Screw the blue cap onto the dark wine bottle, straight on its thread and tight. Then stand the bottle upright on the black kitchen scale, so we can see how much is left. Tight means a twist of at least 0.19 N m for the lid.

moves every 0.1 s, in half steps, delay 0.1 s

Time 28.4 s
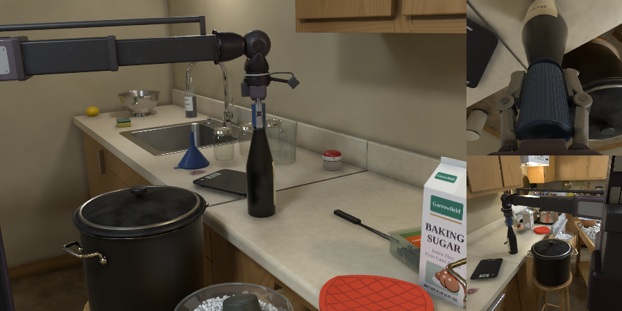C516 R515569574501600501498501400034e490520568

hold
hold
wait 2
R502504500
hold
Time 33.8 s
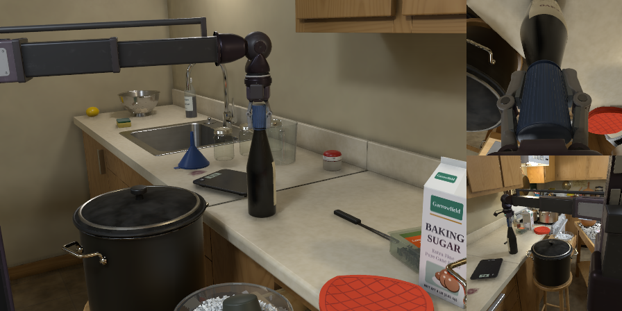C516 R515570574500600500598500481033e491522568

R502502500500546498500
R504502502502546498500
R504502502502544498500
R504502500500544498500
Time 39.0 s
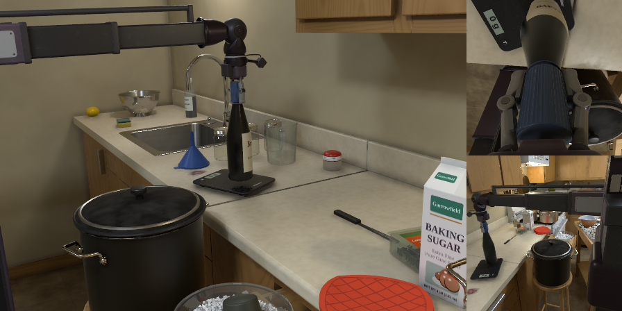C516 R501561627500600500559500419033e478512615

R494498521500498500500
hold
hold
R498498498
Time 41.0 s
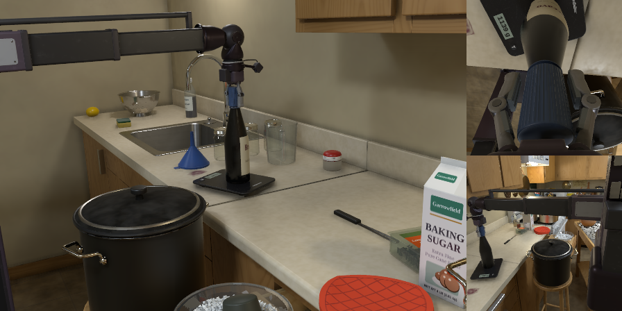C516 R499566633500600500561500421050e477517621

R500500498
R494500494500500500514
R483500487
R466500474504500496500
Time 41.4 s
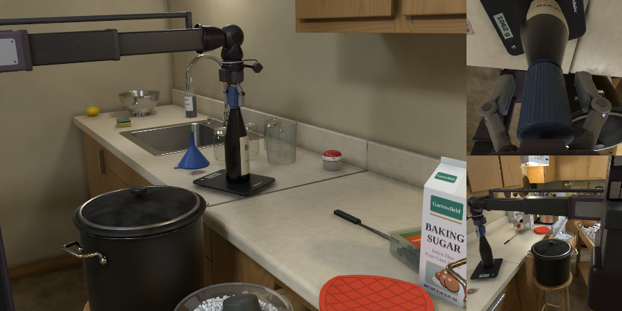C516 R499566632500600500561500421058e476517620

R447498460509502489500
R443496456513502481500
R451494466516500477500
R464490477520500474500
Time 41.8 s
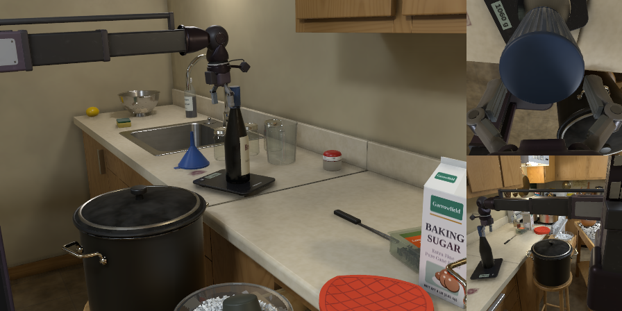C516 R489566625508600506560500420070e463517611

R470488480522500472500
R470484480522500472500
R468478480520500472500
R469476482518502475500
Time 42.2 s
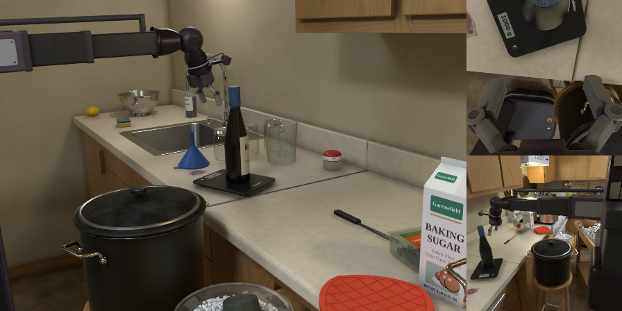C516 R482563621527594521560500420070e446517599

R469478484518500479500
R471482486515500483500
R475488486507500489500
R481494491504500496500
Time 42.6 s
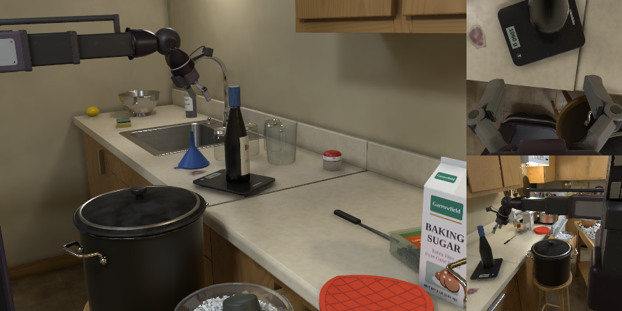C516 R475558617542585532560500420070e432517591

hold
R500500498
hold
hold
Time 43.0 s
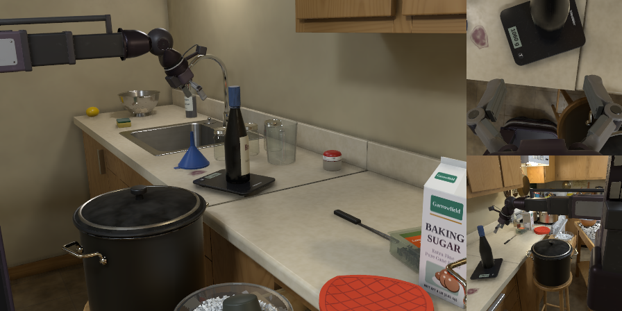C516 R473558616544584533560501420070e428517589

hold
R500500500
hold
hold
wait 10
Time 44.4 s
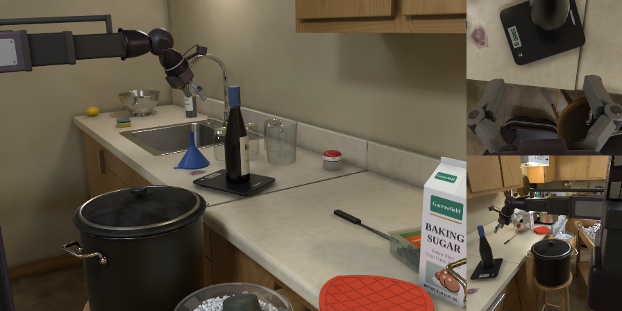C516 R473558616544584533560501420070e428517589

done
